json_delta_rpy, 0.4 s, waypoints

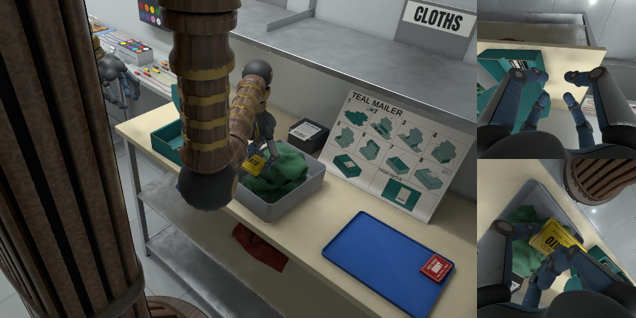R 460 -68 1019, 1 -1 -100, 2 100 -1, 105, tips 0 -56 179, -26 0 112, 0 69 180, 16 0 145. L 387 464 1052, 34 -17 -93, -62 70 -35, 50, tips 0 35 179, 35 0 178, 0 -35 179, -35 0 179. Base. Camera -288 -615 1733, 62 49 -61, 65 -76 4

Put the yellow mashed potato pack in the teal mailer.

{"right": {"position": {"x": -0.9, "y": 146.3, "z": -11.5}, "rotation": {"roll": 0.2, "pitch": 0.0, "yaw": 0.8}, "grip": 0.46, "thumb": {"thumb_x": 0.0, "thumb_y": 7.8, "thumb_z": -1.6}, "index": {"index_x": 0.0, "index_y": 0.0, "index_z": 2.3}, "middle": {"middle_x": 0.0, "middle_y": -9.7, "middle_z": -0.4}, "ring": {"ring_x": 4.2, "ring_y": 0.0, "ring_z": -5.7}}, "left": {"position": {"x": -0.1, "y": -0.1, "z": 0.1}, "thumb": {"thumb_x": 0.0, "thumb_y": -0.6, "thumb_z": 0.1}, "index": {"index_x": 0.3, "index_y": 0.0, "index_z": 0.1}, "middle": {"middle_x": -0.1, "middle_y": 0.4, "middle_z": -0.5}, "ring": {"ring_x": 0.4, "ring_y": -0.1, "ring_z": -0.7}}}
